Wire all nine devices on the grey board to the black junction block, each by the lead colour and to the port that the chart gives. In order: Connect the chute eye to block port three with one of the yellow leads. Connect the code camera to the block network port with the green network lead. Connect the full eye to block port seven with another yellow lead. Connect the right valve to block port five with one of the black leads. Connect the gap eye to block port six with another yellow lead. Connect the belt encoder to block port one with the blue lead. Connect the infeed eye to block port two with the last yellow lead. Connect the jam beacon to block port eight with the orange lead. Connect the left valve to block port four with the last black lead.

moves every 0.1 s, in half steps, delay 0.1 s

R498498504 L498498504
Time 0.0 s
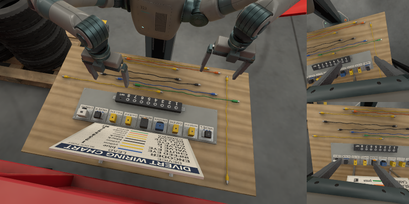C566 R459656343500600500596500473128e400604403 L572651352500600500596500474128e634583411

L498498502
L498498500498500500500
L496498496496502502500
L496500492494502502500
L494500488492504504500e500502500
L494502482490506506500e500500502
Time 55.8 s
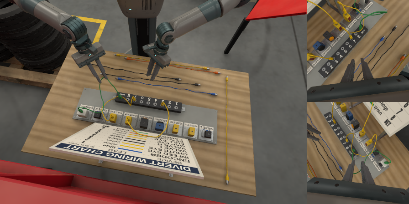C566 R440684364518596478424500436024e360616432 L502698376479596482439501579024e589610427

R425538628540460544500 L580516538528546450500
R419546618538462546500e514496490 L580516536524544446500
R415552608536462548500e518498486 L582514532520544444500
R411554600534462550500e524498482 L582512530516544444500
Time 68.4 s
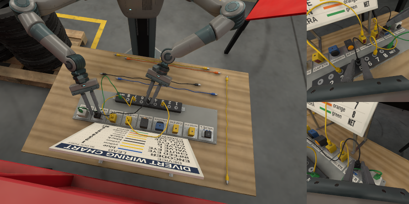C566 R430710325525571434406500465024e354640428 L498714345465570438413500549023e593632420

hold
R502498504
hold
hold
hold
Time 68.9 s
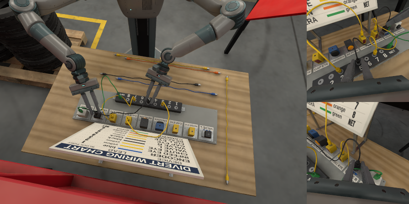C566 R430709326525571434406500465024e354639428 L498714345465570438413500549023e593632420

R498488512e498490504 L506488512
R492472526e492478512 L514472526502502500500
R482438552506502502500e478456530 L528442556506514496500e528430538
R474410576514506504500e474440542 L540418582512526492500e536388562
R480404586520506506500e482432538 L545414594516536486500
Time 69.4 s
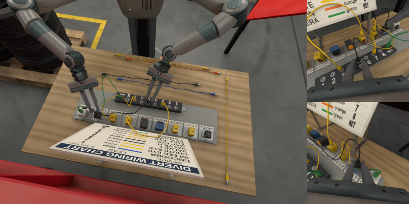C566 R429707328525571434406500465024e352636431 L500712347465571439413500549023e595628423

R490416586524506508500 L546424588518540484500
R506434580526504510500 L544438576520544482500e534436558
R526450582530504510500 L548456566522548480500e544490540
R550460590532502512500 L552470564524552476500e548524524
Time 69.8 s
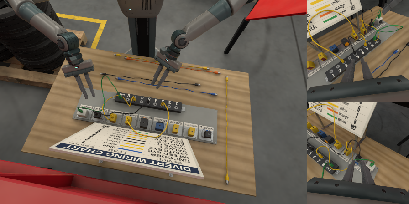C566 R426691343519579442405501469024e350625437 L508697363460579454426502568023e601609435

R575470602534502512500 L560484564524558472500e536530512
R591480610536500512500 L564492562522560468500
R599492613538500512500 L566498560520562466500
R601504611540500512500e596454453 L568500558516562462500
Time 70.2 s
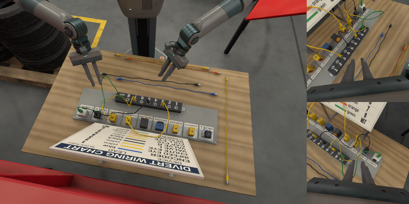C566 R434686356514588455405500470024e357615435 L516694372461588474447501585023e608612439

R603512605540500512500 L572502554512562460500
R603518599540500512500 L574500550508560460500
R602522591540500512500 L574500548506560460500
R600526585540500512500 L574498546502560458500e488478502
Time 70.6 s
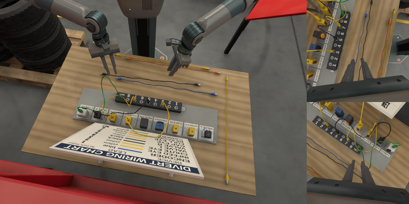C566 R453687375507597478405500470024e373608427 L529694382477597495484501599023e608612439

R600526577538500512500 L574498544498560458500e488474506
R600524573538500510500 L574498542494560458500e494472512
R598518575538500510500 L574496540492560460500e502474518
R598512579538500510500 L574496540488560460500
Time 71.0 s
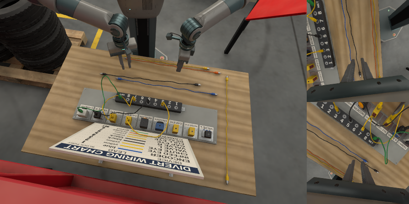C566 R470692388499600500404500470024e392608418 L541694389500600499519501598023e607608441

R598504585538500510500 L572494538484560462500
R598498589538500510500 L568494536482558464500
R584496580532500510500 L558494530482550470500
R568496566526500508500 L546494522484540476500
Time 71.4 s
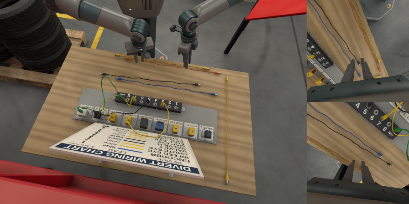C566 R487693401493597522404500470024e411611412 L553694395519597487552501586023e611605446

R542496544516500504500 L528496514490526484500
L512496508
hold
hold
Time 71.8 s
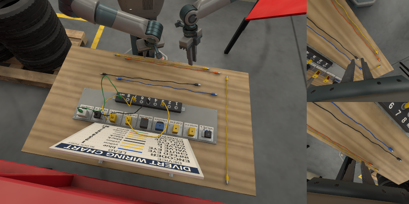C566 R496693410489594533405500470024e422614410 L560693398526594476567501574023e614605450

L498498502500500500500
R500498502500500500500
B500501499
B501506497
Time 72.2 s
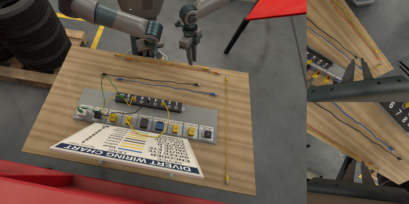C566 R496693410490594534404500470024e422614410 L560693398526593476567500574023e614605451

B501514495
B502523491
B503530488
B504537485
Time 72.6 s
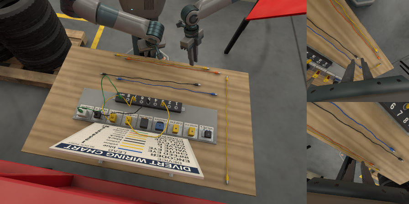C566 R499693409490594534404500472024e426614411 L562693396526593475568500573023e618605448

B505544482
B506551479
B507556477
B507561475
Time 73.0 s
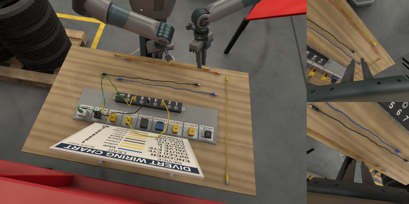C566 R509693408492594534403500476024e437614412 L572693392525593474571500570023e632605440

R500500502 B507565473
B508569472
B509571471
B509573470
